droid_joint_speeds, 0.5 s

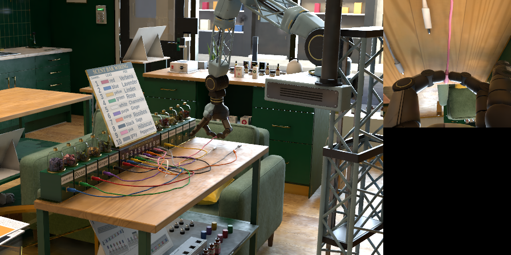R joints 2 59 -10 105 -1 8 -21, 704 -152 915, 12 -17 -98, 96 26 7, 5, tips 0 -16 158, 30 115 165, 0 12 160, -30 119 162. Torso joints 752. Base. Camera -1014 1937 1569, 65 -73 -22, -74 -67 2

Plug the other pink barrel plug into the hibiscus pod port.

[0.00, -0.02, 0.00, 0.01, 0.00, 0.01, 0.00, 1.00, 0.000, 0.002, -0.001, 0.000, -0.001, 0.002, 0.000, 0.000, 0.000, 0.000, 0.002, -0.003, 0.000, 0.000, 0.000, 0.000]
